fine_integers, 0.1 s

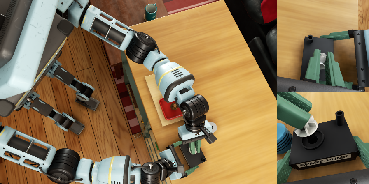R 753 36 20, 52 70 -49, 80 -60 -2, 100. L 753 55 91, 46 -47 -76, -70 -71 1, 11. Camera 564 -84 972, -12 25 -96, 87 49 2
75307,3577,1985,-21214,-10516,-12364,9990,75295,5473,9123,25112,-10262,9234,1073

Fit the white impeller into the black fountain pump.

75303,3574,1988,-21215,-10519,-12363,8500,75310,5464,8851,25110,-10242,9255,0
